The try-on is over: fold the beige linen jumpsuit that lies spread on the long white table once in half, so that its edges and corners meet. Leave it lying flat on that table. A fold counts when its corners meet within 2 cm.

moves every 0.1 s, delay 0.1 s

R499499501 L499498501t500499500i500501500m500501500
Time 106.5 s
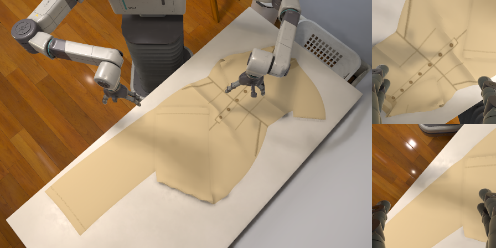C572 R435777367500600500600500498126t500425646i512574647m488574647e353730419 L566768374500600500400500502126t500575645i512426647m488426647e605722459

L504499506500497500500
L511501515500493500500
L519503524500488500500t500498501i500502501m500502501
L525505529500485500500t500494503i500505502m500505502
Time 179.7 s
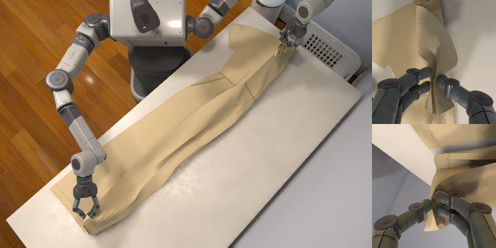C572 R399802252496552415591538519003t500490643i512509644m488510645e364777391 L621775438497600504560505420004t500512645i512489646m488491646e582743517

R476508523502500503500
R478507522502499503500
R479508521502499503500e479499512
R479507520501500504500e481498513
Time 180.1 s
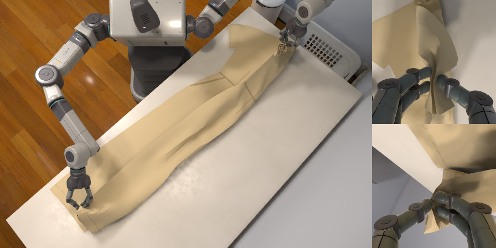C572 R389806262495555416588541521003t500490643i512509644m488510645e352778397 L621775438497600504560505420004t500512645i512489646m488491646e582743517

R478507521501500504500
R479506521501500503500
R479506519501500503500
R487503512
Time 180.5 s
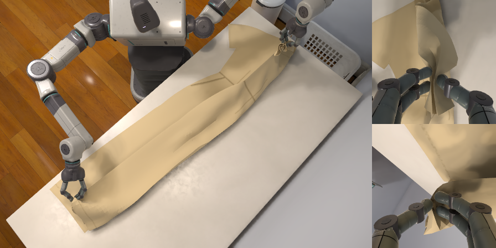C572 R381810270492555417586546522003t500490643i512509644m488510645e342777404 L621775438497600504560505420004t500512645i512489646m488491646e582743517

R494500505
hold
hold
hold
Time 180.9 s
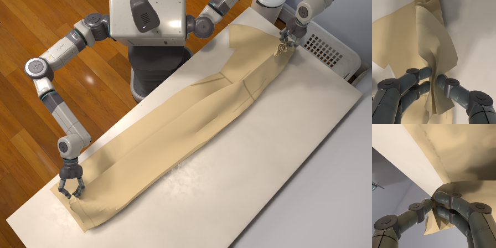C572 R379810272491556417586546522003t500490643i512509644m488510645e339778407 L621775438497600504560505420004t500512645i512489646m488491646e582743517

hold
hold
R499497502
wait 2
R499499501
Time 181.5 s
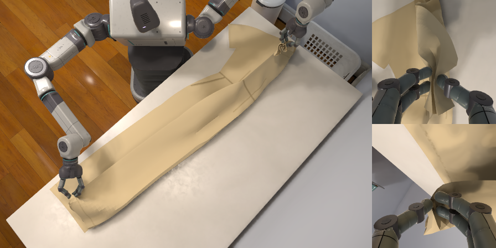C572 R379810272491556417586546522003t500490643i512509644m488510645e339777407 L621775438497600504560505420004t500512645i512489646m488491646e582743517

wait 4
R499499501
R499500500 L499499501
Re505496498 Le504495499
R499500501e507493499 Le506491501
Re508490500 L500498501t500490496i500508497m500507498e507488502
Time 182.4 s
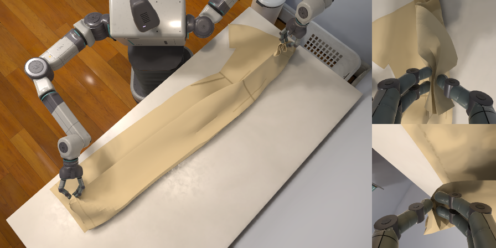C572 R379811272491556418586546522003t500490643i512509644m488510645e340777407 L621775437497600504560505420004t500512645i512489646m488491646e582743517

Re509491499 Lt500487494i500510496m500508497e509488502
Re511490499 L499500500t500490496i500507497m500506498e509487502
R499501500e512488500 Li500508497m500506498e510484504
Re513487500 Lt500487494i500510496m500508497e511484503
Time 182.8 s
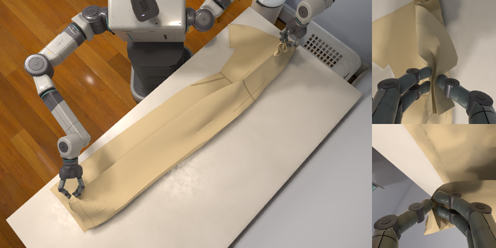C572 R379810272491556417586546522003t500490643i512509644m488510645e342772408 L621775437497600504560505420004t500512645i512489646m488491646e585738520

Re514486501 Lt500485493i500512495m500510496e511483504
Re515486501 Lt500483491i500513494m500512495e511482504
Re516486501 Lt500481490i500515493m500513494e511481503
Re517488501 Lt500479489i500516492m500514493e511482502
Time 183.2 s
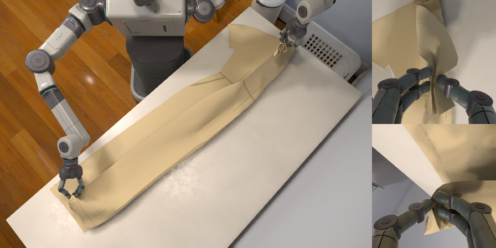C572 R379810272491556417586547522003t500490643i512509644m488510645e346765409 L621775437497600504560505420004t500511645i512490646m488491646e588731523

Re518489501 Li500516493e511482502
Re519488501 L499498501m500514494e510482502
R499499502e519489501 Le510482501
Re520490501 Le510483501
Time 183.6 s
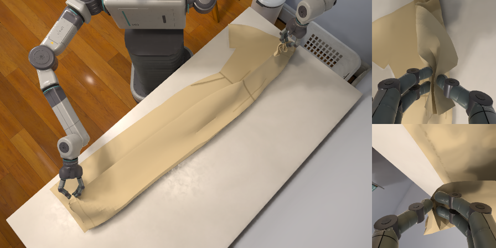C572 R379811272491556418586546522003t500490643i512509644m488510645e352759410 L621775437497600505560505420003t500511645i512490646m488491645e592723525

Re521491501 L499498501e510484500
R499499501e521492501 Le509485500
R499498501e519494501 L499498501e507487499
Re517496501 Le506490499
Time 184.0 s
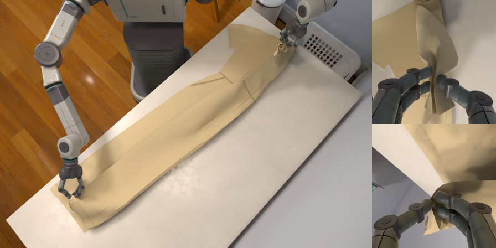C572 R379810272491556417586546522003t500490643i512509644m488510645e360755411 L621775438497600505560505420003t500511645i512490646m488491645e596716526

R499497501e514497501 L499497501t500481490i500515493m500513494e505492499
Re512498501 Lt500487494i500510496m500508497e504493499
R499497502 Lt500489495i500508497m500507498
Lt500491496i500507497m500505498
